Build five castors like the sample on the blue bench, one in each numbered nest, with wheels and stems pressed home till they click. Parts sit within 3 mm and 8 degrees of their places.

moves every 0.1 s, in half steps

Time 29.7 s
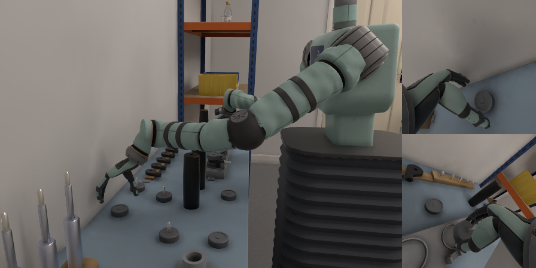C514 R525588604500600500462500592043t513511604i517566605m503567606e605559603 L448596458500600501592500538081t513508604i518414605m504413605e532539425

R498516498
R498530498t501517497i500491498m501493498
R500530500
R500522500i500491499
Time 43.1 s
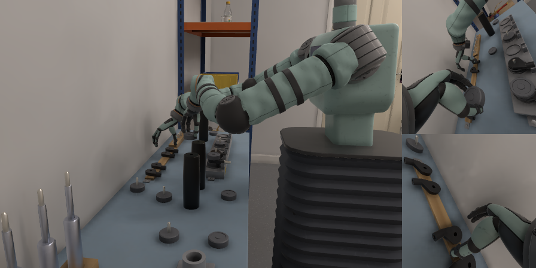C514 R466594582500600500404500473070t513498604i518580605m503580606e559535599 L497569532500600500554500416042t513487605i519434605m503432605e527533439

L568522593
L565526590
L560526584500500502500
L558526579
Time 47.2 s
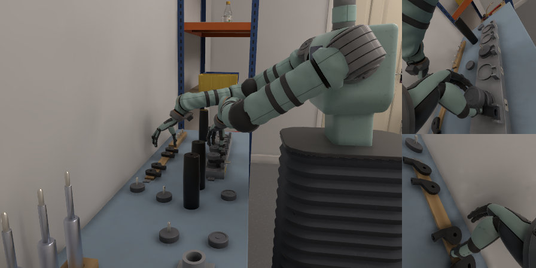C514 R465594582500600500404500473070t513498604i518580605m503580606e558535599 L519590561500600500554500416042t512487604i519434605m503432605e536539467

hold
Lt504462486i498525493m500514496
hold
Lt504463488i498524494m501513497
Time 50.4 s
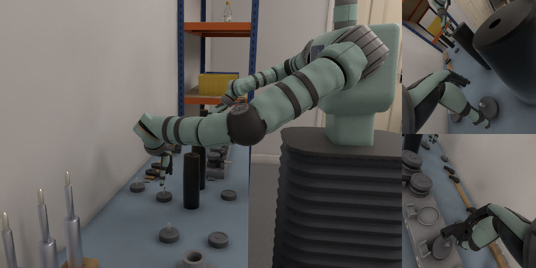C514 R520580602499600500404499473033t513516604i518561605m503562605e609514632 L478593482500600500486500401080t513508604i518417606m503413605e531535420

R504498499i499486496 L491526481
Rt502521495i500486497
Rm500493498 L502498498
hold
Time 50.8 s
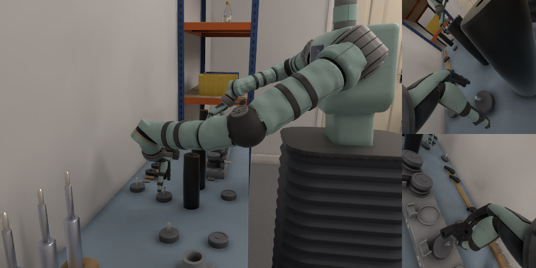C514 R520580602500600500404500473033t513516604i518561605m503562605e609514632 L477596481500600500486500401080t513508604i518417606m503413605e531536421

hold
hold
R510506499500498500500
R518514501500496500500t502523494i499485496m501492498
R524518501500496500500
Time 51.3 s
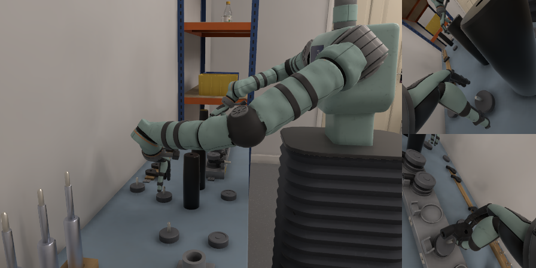C514 R522582603500600500404500472033t513516604i518561605m503562605e610514632 L477596481500600500487500401080t513508604i518417606m503413605e531536421

R526520500500496500500
R516518500500496500500
R506518497t503524493
R502518498
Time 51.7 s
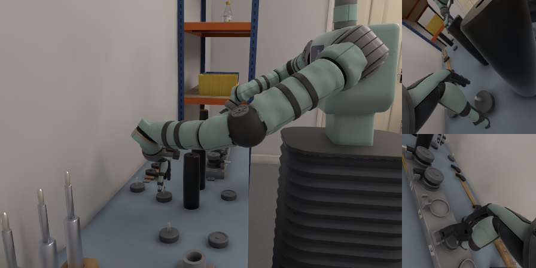C514 R525587603500600500405500469033t513516604i519561605m503562605e612516632 L477595481500600500487500401080t513508604i518417606m503413605e531536421

R502520498
R502528498
R502530498
R502518498
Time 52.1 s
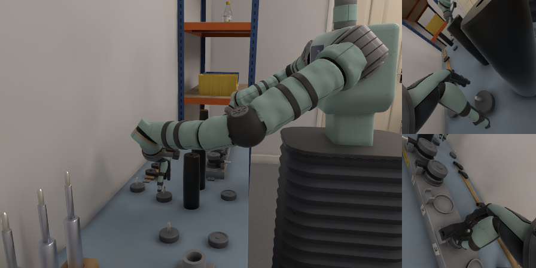C514 R525594603500600500405500469033t514516604i519561605m503562605e612521630 L477595481500600500487500401080t513508604i518417606m503413605e531536421

hold
R502498498
hold
Rt501518496i499488497m500494498 L502500500t500495501i500498499m500502500
Rt500506499i500496499m500498499 L502510500t500490501i500504499m500508500
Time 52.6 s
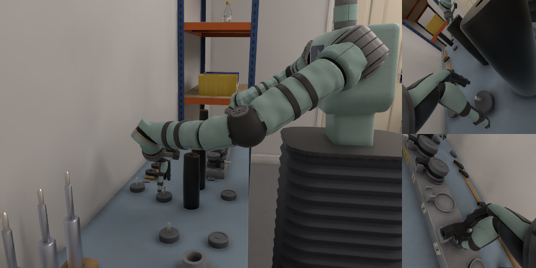C514 R525595603500600500405500469033t514516604i519561605m503562605e611521630 L477596481500600500487500401079t513507604i518418606m503414605e531536422

R502500498t500499500i500501500m500501500 L504522497t500487500i500507499m500512500
Rt500499500i500501500m500501500 L506536497t499490500m500512500
R502496498t500499500i500502500m500502500 L506542497t499491499i500508499m500512500
R502490500t500498500i500502500m500503500 L504530499t500496500i500511500m500510500
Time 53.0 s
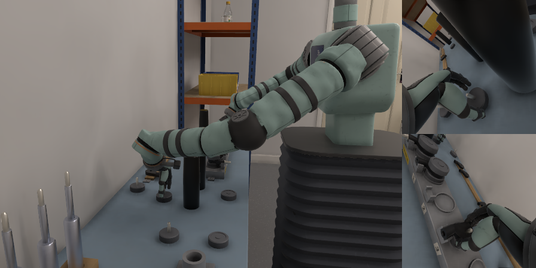C514 R525595603500600500405500469037t513514604i519563605m503564605e611521630 L477604481500600500487500401054t513494605i517426605m503428605e532539425

R502480500t500495500i500506500m500506500 L502516500t501490499i500507500m500503499
R506462501t500490500i500510500m500510500 L502506498t500498500i500501500m500502500
R511444507t500486500i499514500m500514500 Lt500497500i500503500m500502500
R518420514t500484500i499516500m500516500 Lt501482498i500514498m500509499
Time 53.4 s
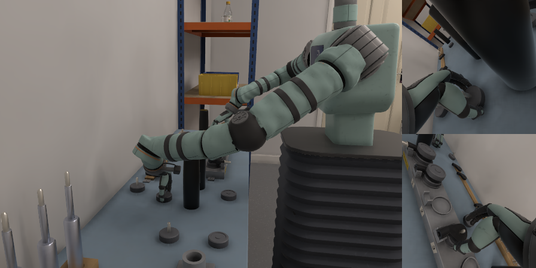C514 R526587604500600500405500470057t513505605i519574606m503575605e613515632 L477606481500600500487500401046t513490604i518431605m503432605e533540426

R523400521t500487500i499512500m500512500 L502496498t502467492i500524495m500513497
R528392526i500507499 L502490498t503462488i499525493m501514496
R532392528 L502480498t503466490i499522495m501512497
R534402525498498498500 L502458498t502469492i499520495m501513497
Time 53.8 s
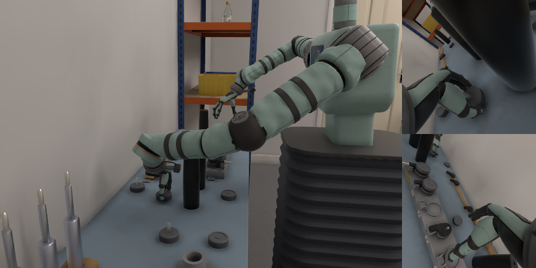C514 R532565610499600500405500470080t513492604i518584606m503586605e616485632 L477604481500600500487500401042t513489605i518435605m503434605e533540425

R537416531500498498500 L502438498t502475495i499517497m500510498
R545436546502502500500i500503499 L502420498t501484497i499511498m500507498
R557456561e551464477 L502410498t501488498i499508499m500506499
R571482571e565498491 L502426500t500491499i500506499m501505499
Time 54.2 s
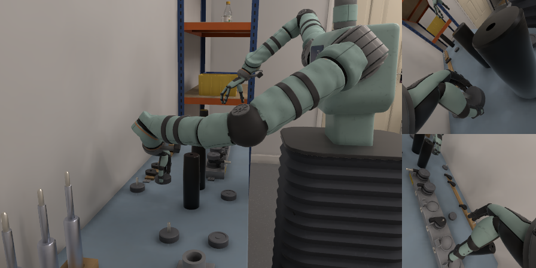C514 R541551619500600501405500470080t513492604i518583606m503587605e620462623 L477588481499600500487500401043t513490605i518434605m503434605e531534418

R580502578e560514496 L502452502502500498500t500493499i500505499m501504499
R575514572e546520497 L502476500t500490499i500506499
R561518558e536526501 Lt500484498i500509499m500506499
R544516538e525524503 L500496498t501477496i499513498m500508498
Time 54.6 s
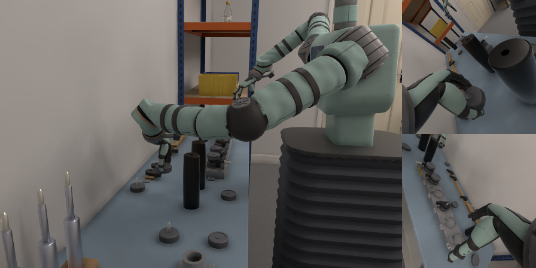C514 R557554635499600500405499470080t513492604i518584606m503587605e632466623 L477582481500600500487500401044t513491604i518435605m504434605e530531416

R527510522e514516502 Lt501476496
R516504510 Lt502477496
R507498503 Lt502479497
Lt501480497i500512498
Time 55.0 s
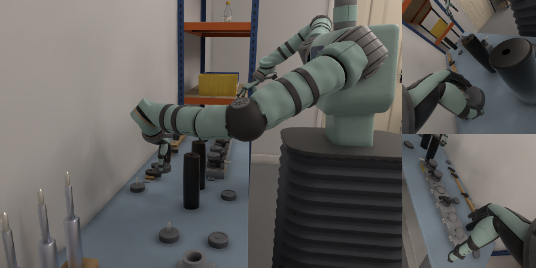C514 R560556639500600500405500470080t513492604i518584606m503587605e634468623 L477582481500600500487500401043t513490604i518435605m503434605e530531416

Lt501481497i500511498m501507499
R504496497 Lt501483498i500510499
R516496496500496500500 Lt501484498
R533496493500490500500
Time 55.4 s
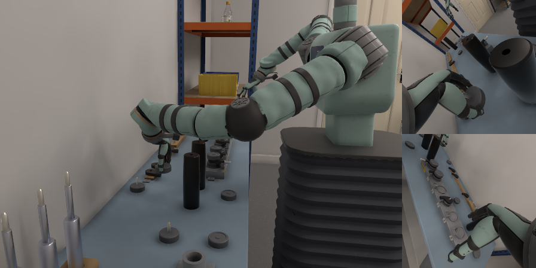C514 R562556638500600500405500469080t513492604i518584606m503587605e635468622 L477582481500600500487500401043t513490605i518435605m504434605e530531416

R563496489500480500500 Lt501485498i499509499m500506499
R591496485500470500500
R599496484500464500500 Lt501486499i499508499
R595496486500466500500
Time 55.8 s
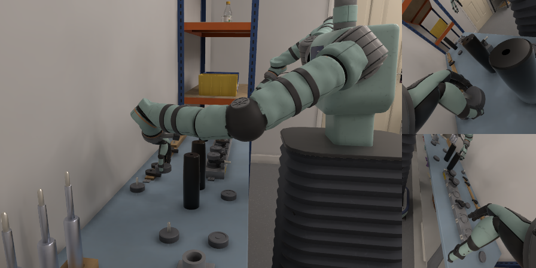C514 R579556636499600501414500450080t513492604i518584606m503587605e647470617 L477582481500600500487500401043t513490605i518435606m503434606e530531416

R571498490498476498500 L502498498
R545498492498486498500 Lt501485498
R523498495 Lt501484498i499509499
Lt501483497i499510498m500507498
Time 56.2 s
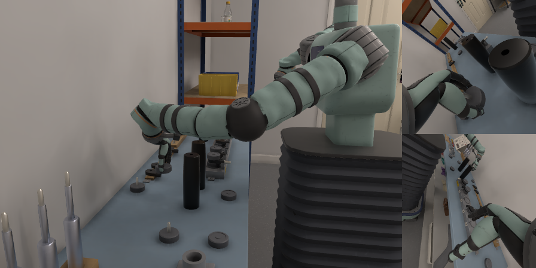C514 R590556635499600500420499440080t513492604i518584606m503587605e654472613 L477582481500600500487500401043t513490605i518434606m503434606e530531416

R504496497
R504496497500498500500 Lt501484498
hold
hold
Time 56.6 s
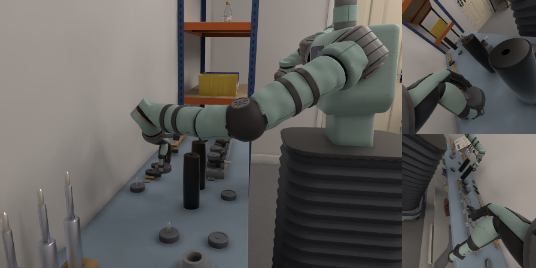C514 R590556635500600499421499439080t513492604i518584606m503587605e654472613 L477582481500600500487500401043t513490605i517435605m503434605e530531416

Lt501481497
B500495500
B500485500
B501473500
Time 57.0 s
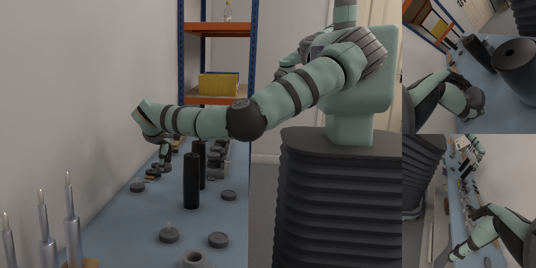C514 R590555637500600500421500439080t513492604i518584606m503587605e654472616 L478582484500600501487501401043t513490605i517435605m503434605e530531419

B501462500
B501452500
Lt501483498 B501445500
B502440500
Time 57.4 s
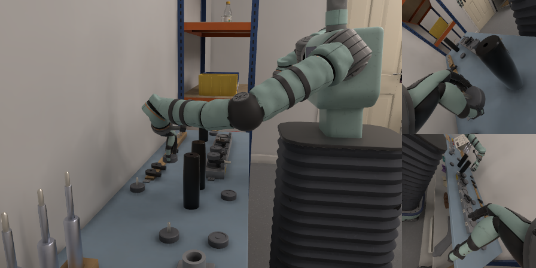C514 R593556661500600500421500439080t513492604i518584606m503587605e656472636 L480582508500600500487500401043t513490605i517435605m503434605e533531439

B502437500
B502437500
B502438500
R502496498 Lt501482497 B501442500
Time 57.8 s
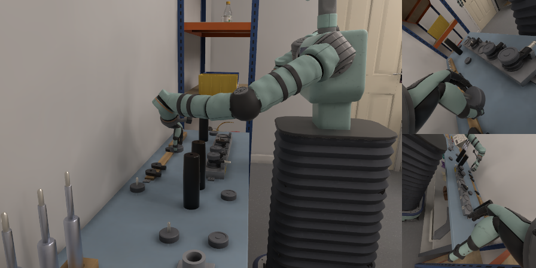C514 R596556689500600499421499439080t513492604i518584606m503587605e659472664 L483582535500600500487500401043t513490605i517435605m503434605e536531467

B501448500
B501456500
R501492492502500500500 B501466500
B500477500
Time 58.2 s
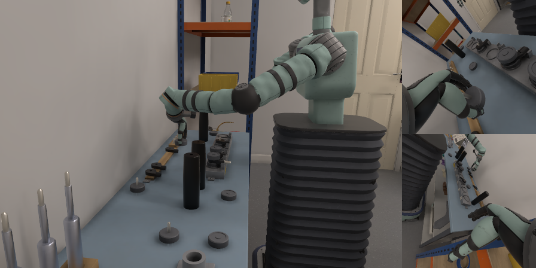C514 R598556707500600499421500439080t513492604i518584606m503587605e662472683 L485582553500600500487500401043t513490604i517435605m503434605e538531486

B500489500
hold
R501494492
hold
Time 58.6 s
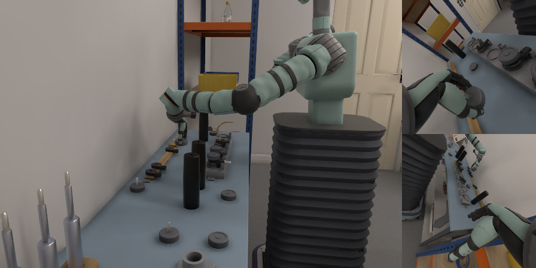C514 R598555707500600500421500439080t513492604i518584606m503587605e662472686 L485582553500600501487501401043t513490604i517435605m503434605e538531489

hold
hold
hold
hold
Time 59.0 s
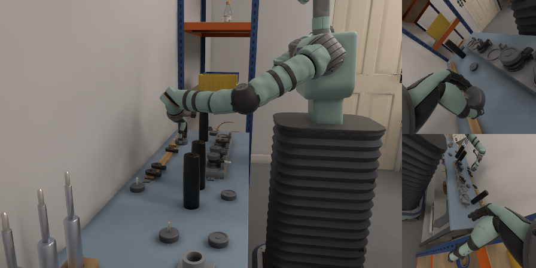C514 R598556708500600500421500439080t513492604i518584606m503587605e662472686 L486582555500600500487500401043t513490604i517435605m503434605e538531489

hold
hold
hold
Lt500483497
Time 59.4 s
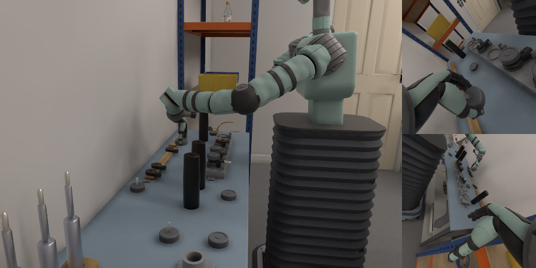C514 R598556708500600500421500439080t513492604i518584606m503587605e662472686 L485582554500600500487500401043t513490604i517435605m503434605e538531489

hold
hold
hold
L504496499
L510496513500498500500t500482497i500511498m501507499
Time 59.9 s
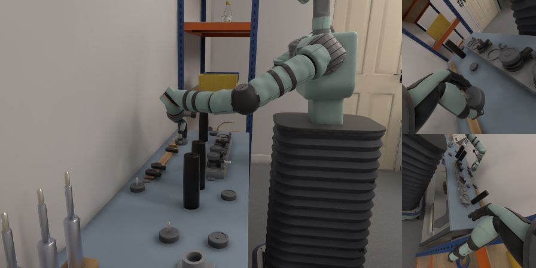C514 R598556708500600500421500439080t513492604i518584606m503587605e662472686 L486582554500600500487500401043t513490604i517435605m503434605e538531489

L520498529500496500500
L536498555500492500500
L549496578500488500500
L557496589502488500500
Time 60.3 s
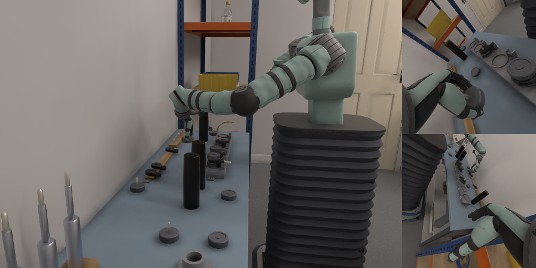C514 R598556708500600500421500439080t513492604i518584606m503587605e662472686 L493582566500600500493500400043t512490604i518435605m504434605e538533491

L560496593502488500500t502483498i499510499
L562496598500486500500
L565496602500484500500
L567498604502486500500
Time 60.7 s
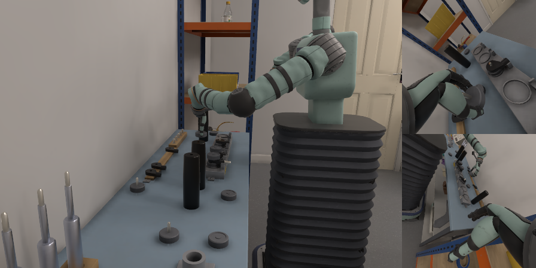C514 R598556708500600500421500439080t513492604i518584606m503587605e662472686 L506582589501600499504499400043t513490604i518435606m504434605e537536501

L567500602502486502500t501484498i499509498m500506498
L562506596500486502500t501485499m500506499
L559512591500486500500i499508499
L557516587502486500500t501483498i500509499
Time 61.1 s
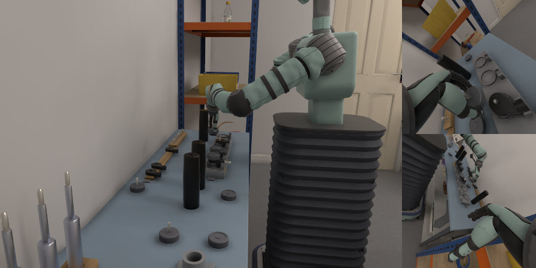C514 R598556708500600500421500439080t513492604i518584606m503587605e662472686 L520584611500600499514499401043t513490605i517435605m503434605e538539517

L552518580502488502500t501481497i500510498
L538514557500492502500t501482497m501507498
L525508535500494500500t501483497
L512504514t501484498i499510499
